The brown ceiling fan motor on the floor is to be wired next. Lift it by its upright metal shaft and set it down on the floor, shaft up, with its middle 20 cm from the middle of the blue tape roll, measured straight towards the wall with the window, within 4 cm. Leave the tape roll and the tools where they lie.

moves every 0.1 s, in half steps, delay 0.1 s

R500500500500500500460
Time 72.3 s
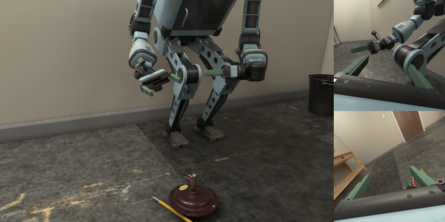C518 R500554481545508411414531459110e466502589 L540549526401507510511522597110e605521593

R505508493505500503460 L505492491501500504500
R513518484511502507460 L514478479502500512500
R521528475517504512469 L523462464502500519500
R529538469524506517500 L529452454501500524500
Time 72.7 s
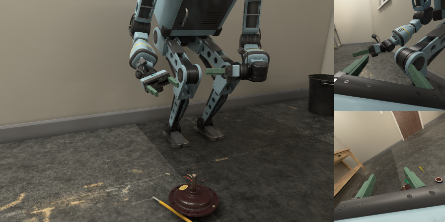C518 R502557479544514411413530462070e466502588 L542545523400501510510522597110e605521591

R533544464526506520500 L532448447501500527500
R534546465528506519500 L532446447502500529500
R532544467528506519500 L533446445504500527500
R532544467529506520500 L535446447504500527500
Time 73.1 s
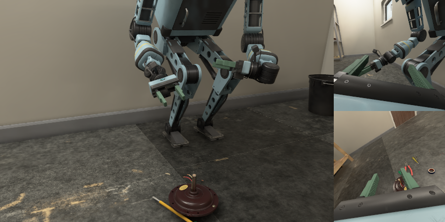C518 R509566472536537414407524471061e467507582 L550534512402481510505522597110e605520581

R529544466529504520500 L535446447502500529500
R529544466528504519500 L536446446502500529500
R531544468528506519500e517528435 L536446446502500529500e508482443
R531544468529506520500e530530435 L535446447502500529500e514478443
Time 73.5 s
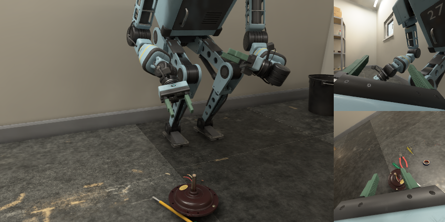C518 R516576464526558423403515479061e466512570 L558523500409460509501521598110e605517568

R531544468529506520500e535526431 L535446447504500527500e515476442
R531542468528506519500e541524429 L536446446504500527500e514472440
R527538473525504519500e544520437 L533454451503500526500e508472445
R521530478520504515500 L527462460502500522500e500474454
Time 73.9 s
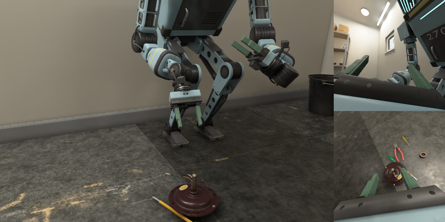C518 R522585457513575436401505485061e474518555 L565511488419442508497518598110e609512556

R514518486515502509500 L516476475501500514500
R508508494 L507488489
L502498499
hold
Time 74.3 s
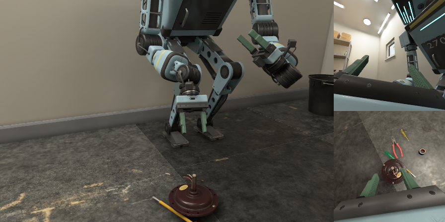C518 R525589455508581442401500486061e480520547 L568507484424435508495517598110e608508549

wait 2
L500502500
R498512501e476506483 L500512500e492514503
R498528501e455520466 L500528500e487534506
R498544501e452532459 L499544498503500500500e485554507
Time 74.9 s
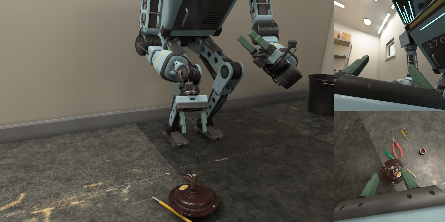C518 R525590455508581442401500486061e478521546 L569508484424436508495517598110e608509549

R501550502e459536458 L500550497e487556503
R500552503e467536462 L502552499e490554500
R500546500e477536467 L500546500e492554503
R502540499e480536472 L500540500e492554506
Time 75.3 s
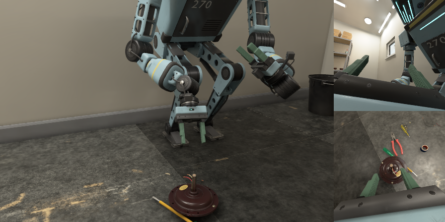C518 R524602456508581442401500487061e468530536 L569520484424435507495516599110e605523549

R502538499e483536475 L500538500e492552506
R500536497e483534475 L500538500e494550505
R502538499e483532472 L500538500e494548502
R500538500e482530471 L500536500e494544502
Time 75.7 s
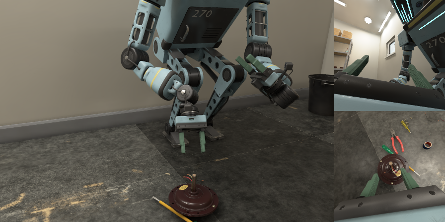C518 R525610455508581442401500487061e464537531 L569528484424435507495516599110e604534550

R499528498e482526471 L500528500499500498500e492542506
R502514499e483514472 L500516500e492528506
Re489502483 L500504500
hold
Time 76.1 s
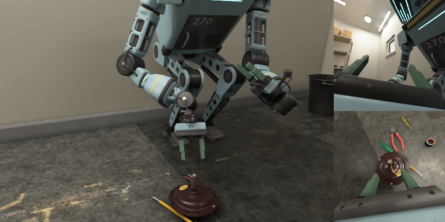C518 R525615455508581442401500486061e461541526 L569533484424436507495517599110e602540551

hold
R500502500
hold
R500518484
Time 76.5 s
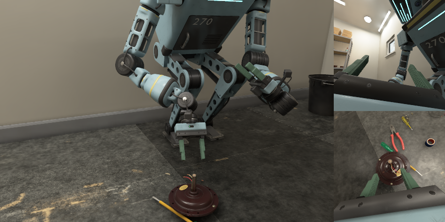C518 R525615455508581442401500486061e461541525 L568533484424436507495517599110e602540551

R501544463
R503566446
R503576436
R502564445
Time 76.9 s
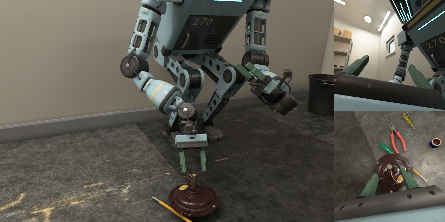C518 R525625446508581442401500487061e467542521 L568533484424436507495517598110e602540551

R500542464
R499520483
hold
R500500500
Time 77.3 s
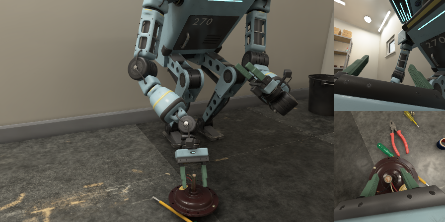C518 R525633439508581442401500487061e476543514 L568533484424436507495517599110e602540551

hold
R498500501500500500460
R500500500500500500460
R500500500500500500460
R500500500500500500460
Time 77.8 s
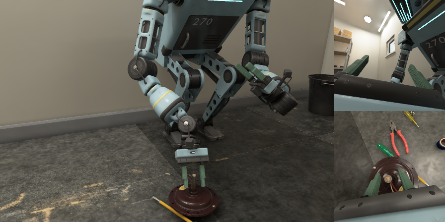C518 R525633439508581442401500487034e476543514 L569533484424436507495517599110e602540551

hold
hold
hold
R500506500
R500512500
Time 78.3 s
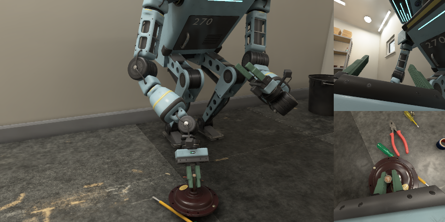C518 R525633439508581442401500487016e476543514 L568533484424436507495517598110e602540551

R500518500
R502522499
hold
hold
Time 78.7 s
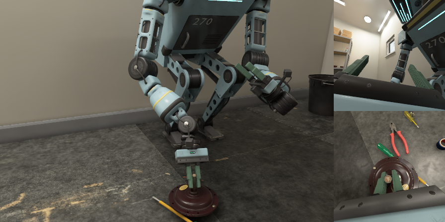C518 R525634439508581441401500487016e477543514 L568533484424436507495517598110e602540551

R500510500
R500500500
R501492502
R501482502
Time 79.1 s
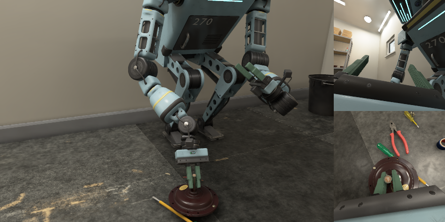C518 R525634439508581442401500487016e476543514 L569533484424436507495517599110e602540551

R501468502
R502454496
R505442493
R503432498
